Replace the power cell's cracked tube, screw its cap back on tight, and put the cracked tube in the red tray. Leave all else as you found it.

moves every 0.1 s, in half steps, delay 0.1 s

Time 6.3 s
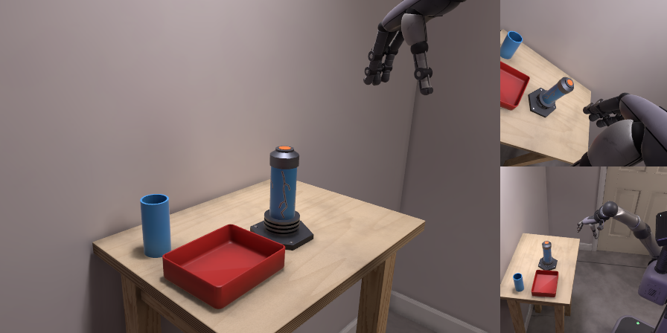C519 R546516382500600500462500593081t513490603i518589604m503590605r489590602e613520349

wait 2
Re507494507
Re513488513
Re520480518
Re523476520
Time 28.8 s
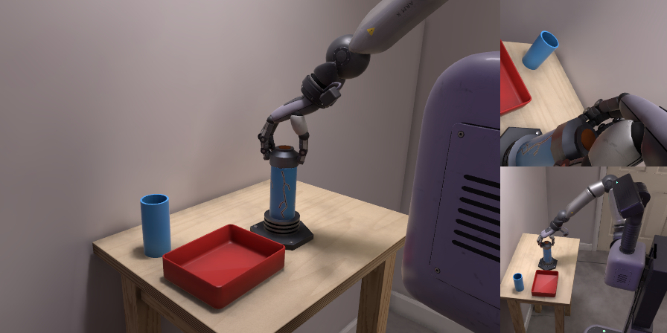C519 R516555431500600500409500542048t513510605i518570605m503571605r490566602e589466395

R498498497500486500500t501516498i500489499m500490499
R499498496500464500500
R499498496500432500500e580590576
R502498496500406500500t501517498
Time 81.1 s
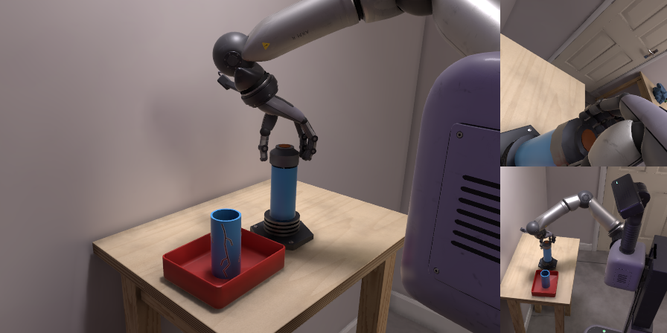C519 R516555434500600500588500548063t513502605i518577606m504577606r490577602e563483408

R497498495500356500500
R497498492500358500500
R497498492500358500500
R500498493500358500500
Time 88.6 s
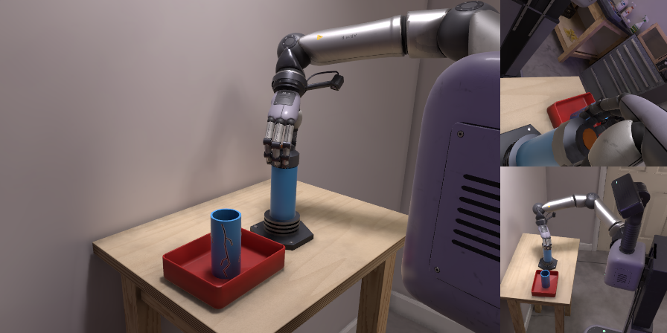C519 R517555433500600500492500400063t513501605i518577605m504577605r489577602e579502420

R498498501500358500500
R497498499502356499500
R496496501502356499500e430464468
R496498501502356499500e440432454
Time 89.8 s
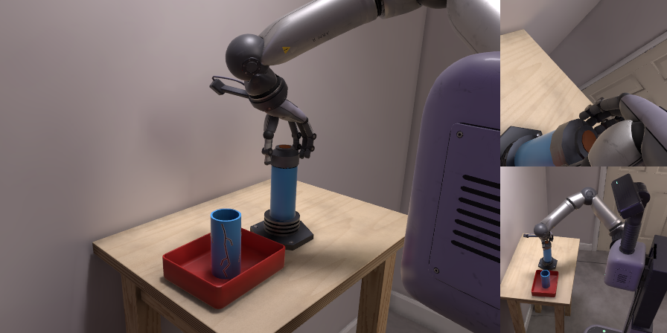C519 R516555433500600500560500580063t513501605i518577605m504577605r489577602e570481408

R497498492500358500500
R499498491500358500500
R500498493498358501500
R502498492498360501500e634556516
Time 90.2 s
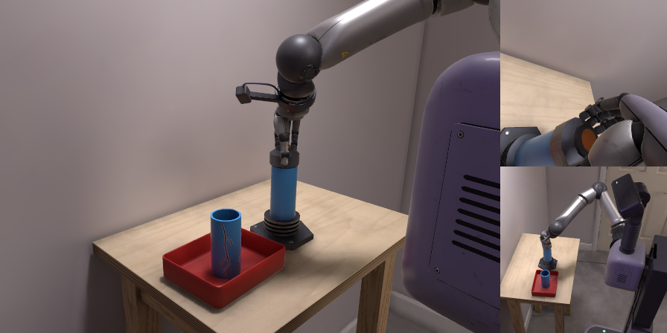C519 R516555432501600499478501598063t513501605i518577605m504577606r489577602e591482410

R501498494501368502500
R502498496501376502500
R502498499501390502500
R500498500501408502500
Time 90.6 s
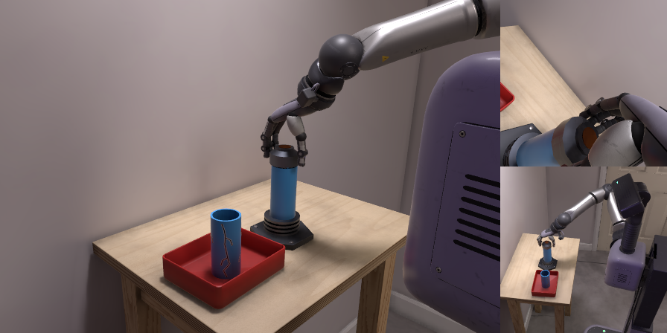C519 R516555431501600500417501556063t513501605i518577605m504577606r489577602e608492412

R500498500501434502500
R500498500501462502500
hold
hold
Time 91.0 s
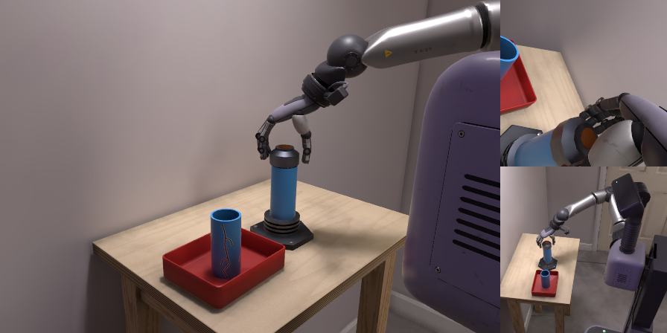C519 R516555432500600500404500529063t513501605i518577605m504577605r489577602e611496413

hold
hold
Rt500508500i500491500m500492500r500491500
Rt500512500i500487500m500488500r500488500
Rt500512500i500488500m500488500r500488500
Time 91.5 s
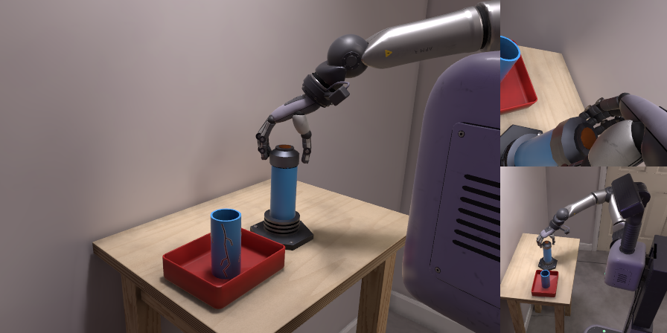C519 R516555432500600500404499529052t513507605i518571605m504571606r489570602e611496413

Rt500499500i500499500m500500499r500496500
Rt500504500i499498500m500500499
Rt501512499i499494500m500499499
Rt501517498i499491499m500496499
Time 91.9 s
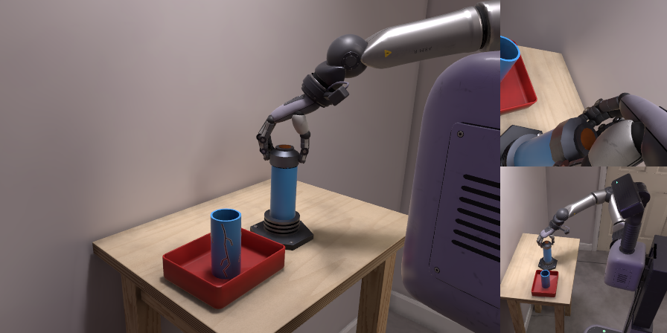C519 R516555432500600500404500528049t513509605i518570605m504571605r489566602e611496413

Rt501514498i500490499m500495499
R499500498500512500500t501516498i500487499m500492499r500497500
R497500499499530498500
R497500499499556498500e482474495
R497500499499582498500r500498500
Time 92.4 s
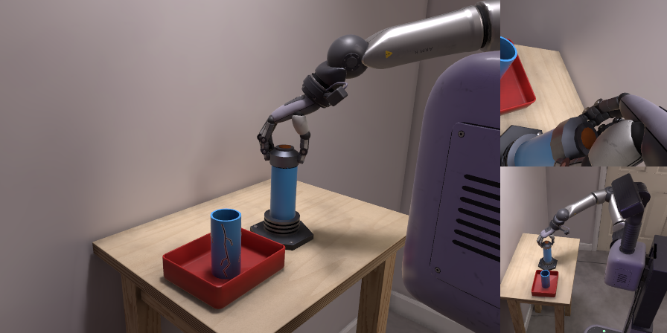C519 R516555432500600500408500538047t513510605i518569606m504570605r489564602e609494412

R497500499502604499500
R497500499502622499500
R497500502502636499500e392444493
R497500502500642500500
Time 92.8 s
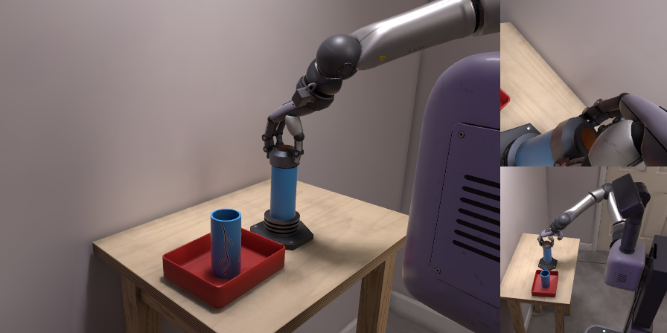C519 R516555432501600500447501585047t513510605i518569606m504570605r489564602e597484411

R498500504501644502500
R499500503502644499500
R499500503502644499500
R501500502502644499500t500518497i499490498m500495499r501497500
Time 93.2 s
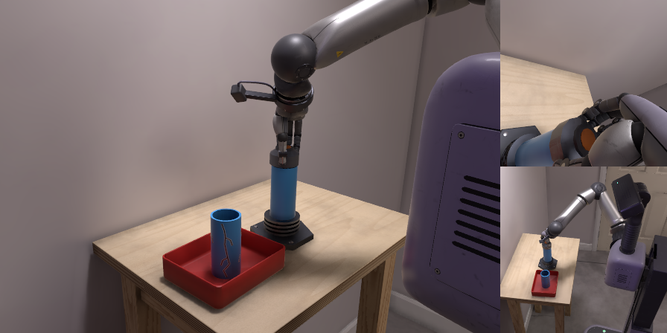C519 R516555433500600500530500595047t513509605i518568606m504569605r489563602e575480409

R501500502500644500500
R503500501500644500500
R503500501500644500500i499491499r500499500
R503500498500644500500
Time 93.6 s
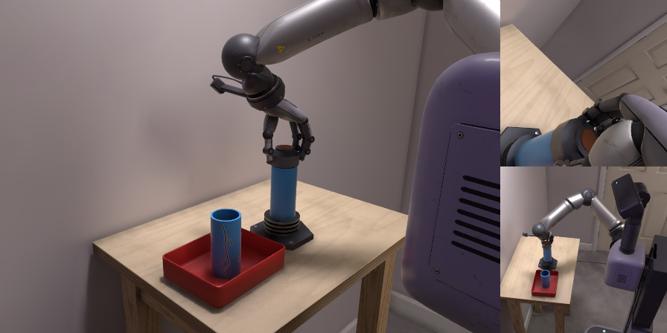C519 R516555433500600500592500539047t512509604i518568605m503569605r490562603e561485409

R503500498500644500500
R503500498500644500500
R503500498500642500500
R503500498500642500500
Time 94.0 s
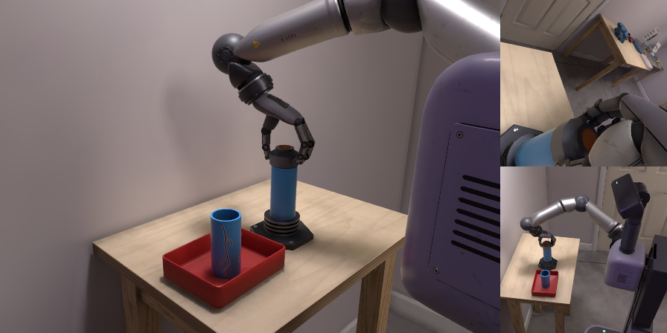C519 R517556433500600500589500455047t512510604i518568605m503569605r489563603e558493412

R502500496500642500500e557520531
R502500496502644499500e592526539
R501500494502644499500e621540544
R501500494500644500500e639538534
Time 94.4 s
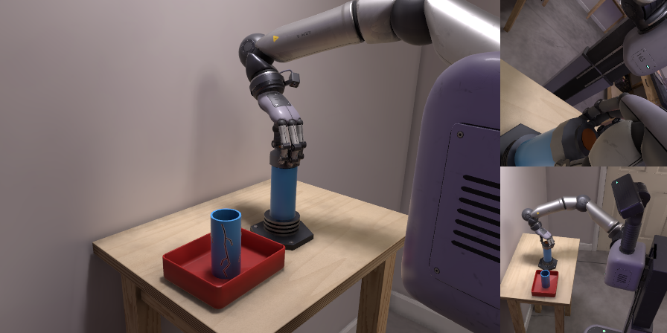C519 R517556433500600500525500403047t512510604i518568605m503569605r489563603e571497418

R501500494500644500500
R499500496500646500500
R499500496501646502500
R498500497503644501500t503517498i499489499m500494500r500497499
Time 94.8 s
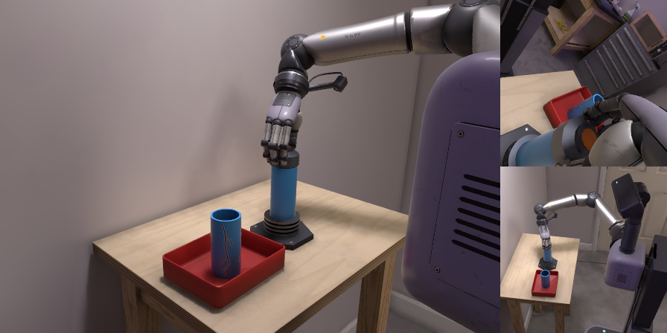C519 R517556432501600500442501419047t512510604i518569605m503570605r489563603e594498418

R498500497501634502500e589466464
R498500497501612502500
R498500497502580503500
R498498497501544502500
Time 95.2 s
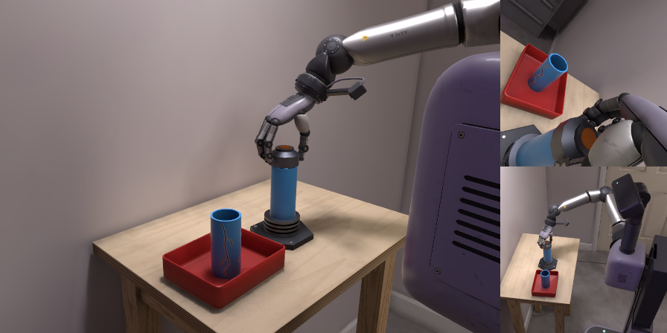C519 R516556432500600499401500486047t514510604i517569605m503570605r489563602e605491412

hold
R501500497
Rt500517498i500488499
hold
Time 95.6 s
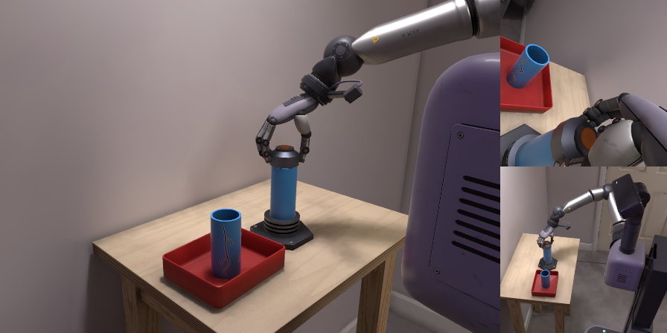C519 R516556432500600499400500494047t514510604i518569605m503570606r489563602e606490411

Rt500510499i500493499m501496499r500499500
R501500497502498499500t500502500i500499500m500499500
R501500497502496499500t500499500i500501500m500501500r500501500
Rt500497500i500502500m500503500r500503500
R501500497500490500500t500496500i500503500m500504500r500504500
R501498497500474500500t500493500i500506500m500506500r500509500
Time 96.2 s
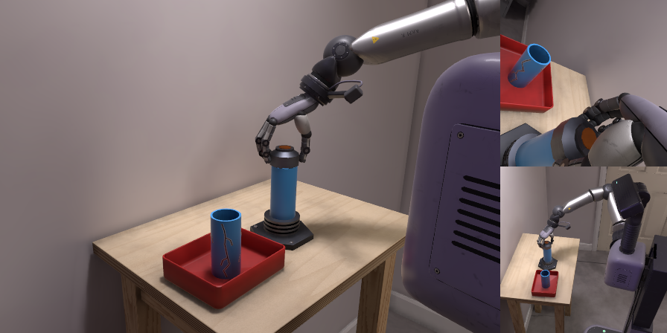C519 R517556432500600500400500492051t514508605i518571605m503572605r489565602e606490412

R500498500500448500500i500506500r500512500
R500498500500418500500t499496500i500503500r501510500
R500500500500394500500m500501500
R500498500500374500500
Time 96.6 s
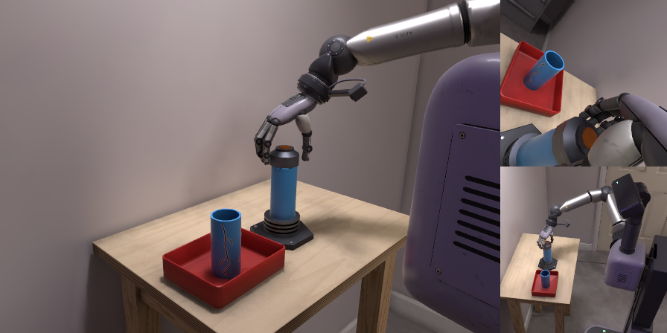C519 R517556432501600500409501460062t513502605i518577605m503577605r489576602e601497416

R500498500498362501500
R500498500498358501500
R500500500498356501500
R500498500500356500500
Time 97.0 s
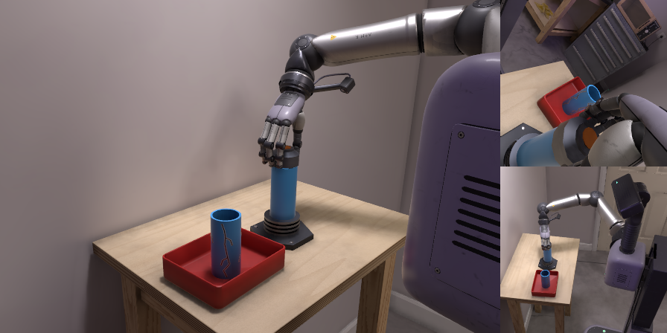C519 R517556433500600500466500406063t513502605i518576605m503577606r490577602e583501420

R500498500500356500500
R498498501500358500500
R496498501502358499500e418484475
R496498501502356499500e431452462
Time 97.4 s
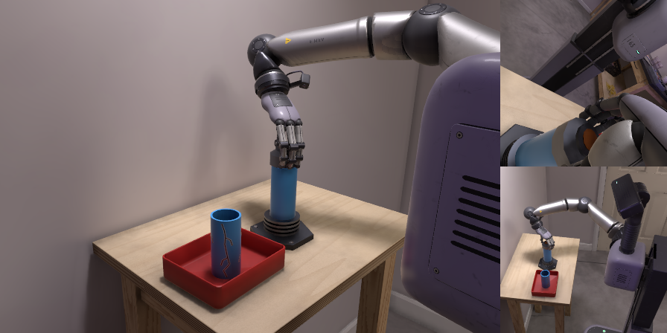C519 R517556433499600499549500413063t513502605i518576605m503577606r490577602e566502418

R496496501503356498500e445426450
R497496499502356499500e464416447
R499496498502358499500e489422455
R499496498500358500500
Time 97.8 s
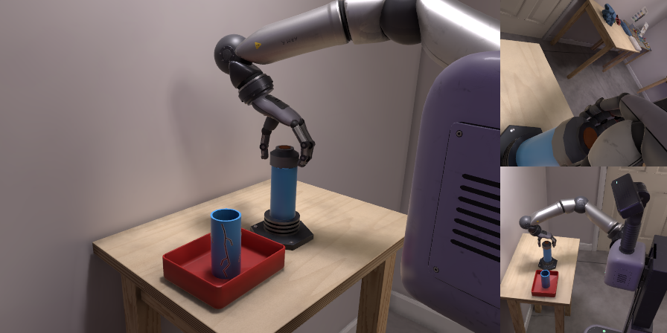C519 R516556433500600500598500481063t513502605i518576605m503577606r490577602e558489410

R499498498500358500500
R498498497500356500500
R497498495500356500500
R496496493500358500500
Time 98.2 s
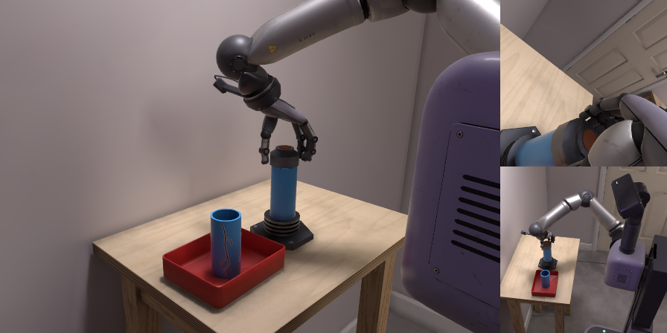C519 R516556434500600500578500562063t513502605i518576605m503577606r490577602e567481408

R497498492500358500500
R498498494500358500500
R500498493498358501500
R500498493498358501500
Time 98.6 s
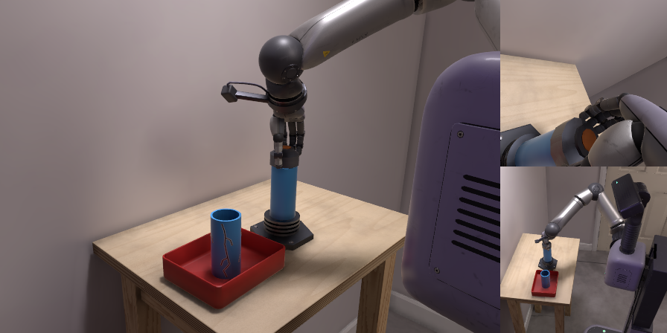C519 R515556433501600500504500600063t513502605i518576605m503577606r490577602e586480410

R500498493498362501500
R501498494501370502500e609562511
R502498496501380502500
R502498499501396502500
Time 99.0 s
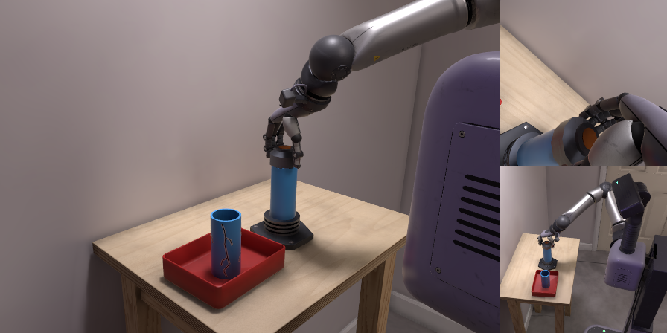C519 R516556431501600499430501571063t513502605i518576605m503577606r490577602e605490412

R501498502501414502500
R500498500501442502500
hold
hold
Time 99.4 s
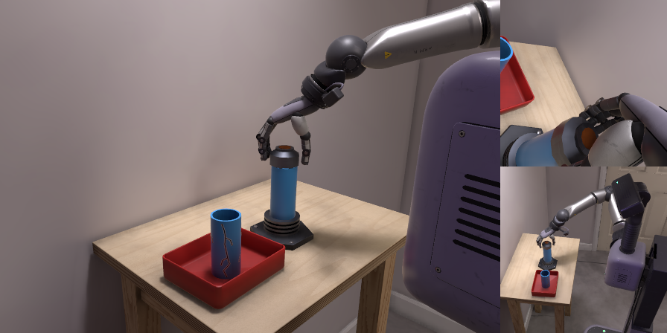C519 R516556432500600500405500531063t513502605i518576605m503577606r490577602e610495412

hold
R499500498500500500500
hold
Rt500502500i500497500m500498500r500498500
Rt500511500i500489500m500489500r500490500
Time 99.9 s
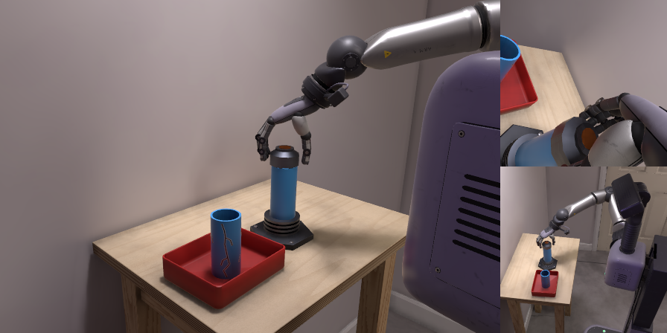C519 R516556432500600500404500529062t513502605i518576605m503577606r490577602e610496412

Rt500512500i500488500m500488500r500489500
Rt500511500i500490500m500488500r500489500
Rt499500500i500499500m500500499r500495500
Rt500507500i500497500m501499499
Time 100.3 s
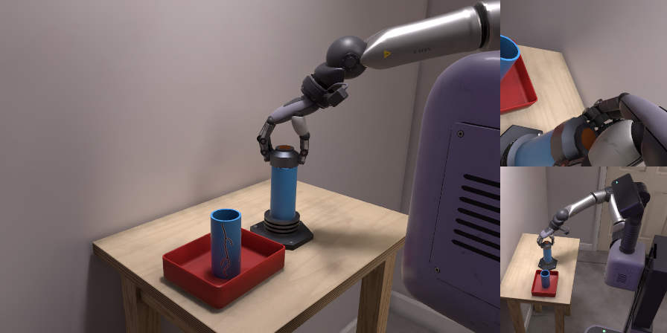C519 R516556432500600500404500529048t513508605i518568606m503569606r490565603e610496413

Rt501515498i499493499m501497498
Rt501518498i499491499m501495499
Ri499489499m500493499r500499500
R499498498500516500500t500517497i500488498m500492499r500497500
R499498498500536500500
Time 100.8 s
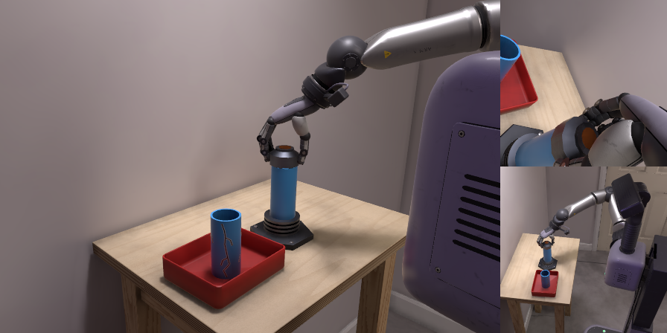C519 R516556432500600500405500531047t513510605i518569605m503570605r490564603e610495412

R497500499499564498500
R497500499499588498500i499489499r500497499
R497500499502610499500e435448493
R498498501502628499500
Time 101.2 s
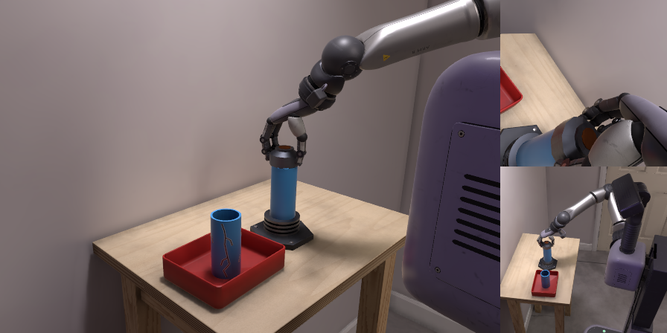C519 R516556432501600499429501570047t513510604i518568605m503569605r489563602e604488411

R497498502503638501500
R498498504503644501500
R499500503503644501500
R499498503502644499500
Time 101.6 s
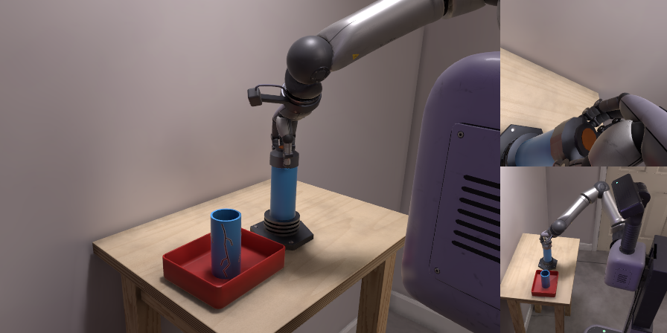C519 R516556433500600500505500600047t513509604i518567605m503568605r489562602e583480409

R501500502500644500500
R501500502500644500500
R503500501502644499500
R503498501502644499500
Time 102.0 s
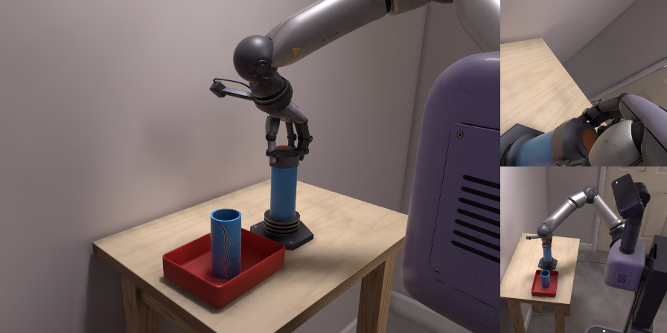C519 R516556433500600500579500561046t512509604i518567605m503568605r489562602e565482408

R504498499500644500500
R504498499500644500500
R503500498500642500500t502519498m500495499
R503500498500642500500
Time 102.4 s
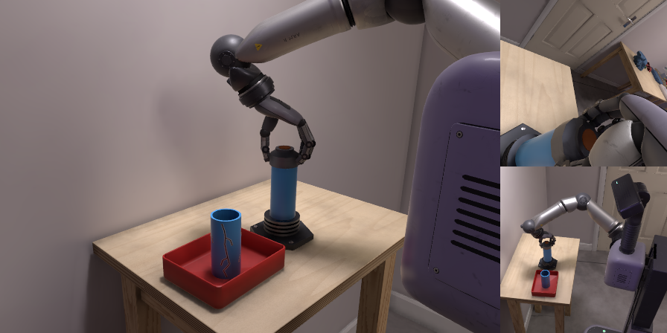C519 R517556433500600500598500479047t512509604i518567605m503568605r489562602e557489409

R503500498500642500500
R503500498500644500500
R502500496500644500500e573526537
R502500496500644500500e606538547
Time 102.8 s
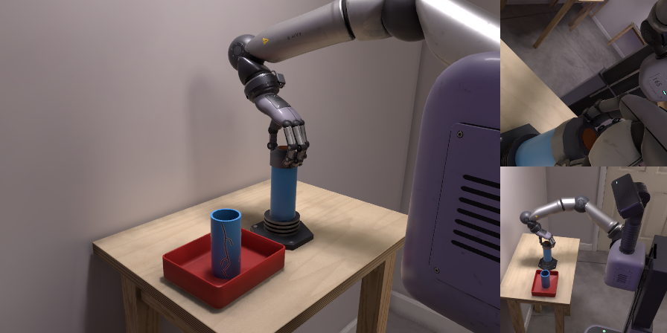C519 R517556433500600500548500412047t512509604i518568605m503569605r489563602e563494414

R502500496500644500500e632546546
R502500496500644500500e643546534
R499498496500646500500
R499498496500646500500
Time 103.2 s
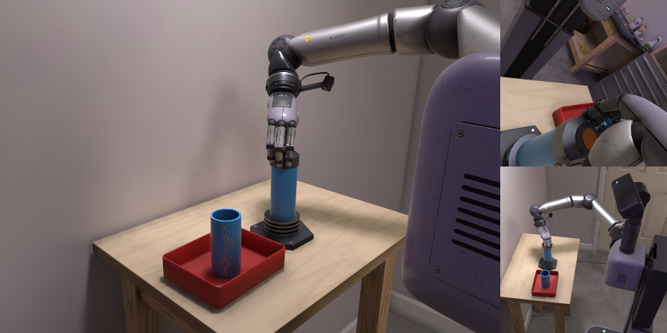C519 R517556432501600500465501406046t512510604i518568605m503569605r489563602e585501420

R498498497501646502500
R498500497501644502500
R497498495502628503500t503517497m500493499r501498500
R498498497502604503500
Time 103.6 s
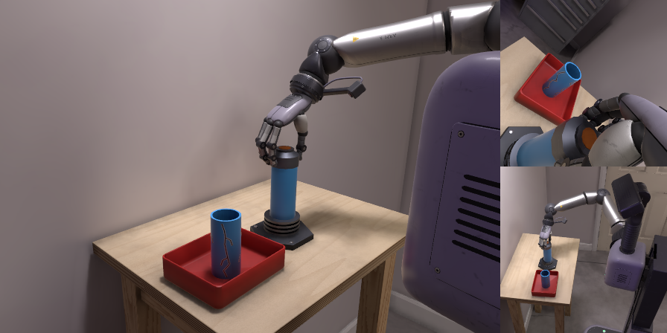C519 R517556432501600500406501465046t513510604i518569605m503570605r489563602e603497415

R498498497501568502500
R498498497501536502500
hold
R501498497
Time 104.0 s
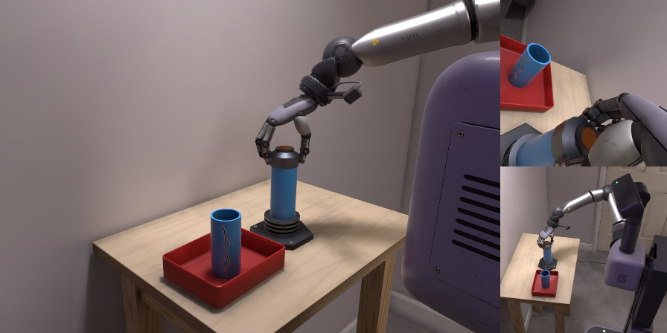C519 R516556432500600499400500495046t514510604i518568605m503569605r490563602e606492412

hold
Rt500516498
R501498497500498500500t500508500i499495500m500497500r500499500
R501498497500496500500t500499500i500501500m500501500r500501500
Rt500498500i500502500m500502500r500502500
